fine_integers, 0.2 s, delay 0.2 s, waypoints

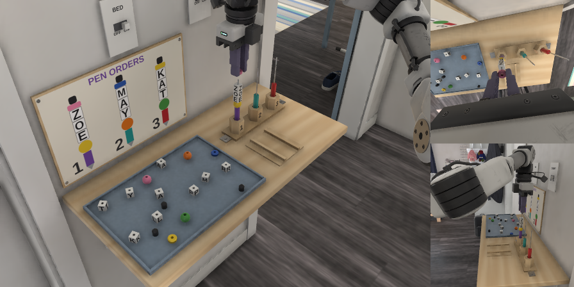R 700 37 192, 0 0 -100, 5 -100 0, 17. Camera 170 684 670, 52 -56 -65, -73 -68 -1
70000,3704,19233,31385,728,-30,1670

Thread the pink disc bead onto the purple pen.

69989,3720,17722,31387,724,-30,14
